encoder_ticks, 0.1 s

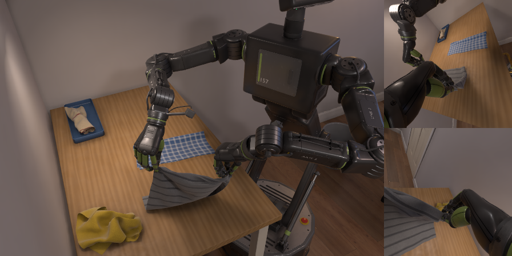R joints 77 39 -73 93 55 -62 36, 606 -134 974, 11 3 -99, 93 34 12, 0, tips 15 37 124, 23 50 125, 3 49 126, -13 47 121, -28 49 109. L joints 72 37 -66 96 99 -68 -34, 471 52 974, 1 -9 -100, -6 99 -9, 0, tips 14 -38 126, 22 -50 125, 4 -49 127, -13 -47 122, -27 -49 110. Torso joints 412. Base. Camera 1063 440 1672, -59 -53 -60, -65 76 -4
2923,2493,1214,3104,2679,1343,2458,0,15,37,124,23,50,125,3,49,126,-13,47,121,-28,49,109,2862,2468,1300,3143,3174,1275,1660,0,14,-38,126,22,-50,125,4,-49,127,-13,-47,122,-27,-49,110,412,0,0,2048

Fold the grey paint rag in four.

2935,2507,1233,3118,2723,1360,2400,0,17,54,118,20,38,121,4,43,123,-13,47,121,-28,49,109,2862,2484,1327,3178,3212,1266,1656,0,15,-49,122,20,-43,123,5,-44,124,-13,-47,122,-27,-49,110,412,0,0,2048
